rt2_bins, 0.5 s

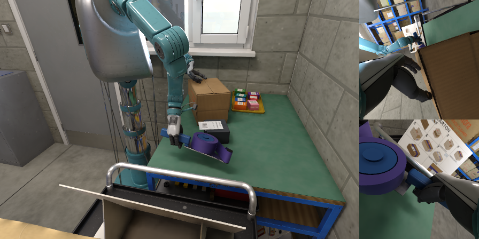R 120 -464 876, 5 -4 -100, -60 -80 0, 0, tips 34 69 103, 19 34 93, 6 36 68. L 438 -88 1025, 55 -70 -46, 76 65 -7, 71, tips 14 -4 124, 21 -89 126, 4 -90 125. Base. Camera -119 -1125 1409, 31 81 -49, 93 -38 -3

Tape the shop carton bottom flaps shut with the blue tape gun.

0 128 128 171 127 127 128 255 128 128 128 128 128 128 128 128 128 128 128 128 128 128 128 53 129 128 128 128 128 128 128 128 128 128 128 128
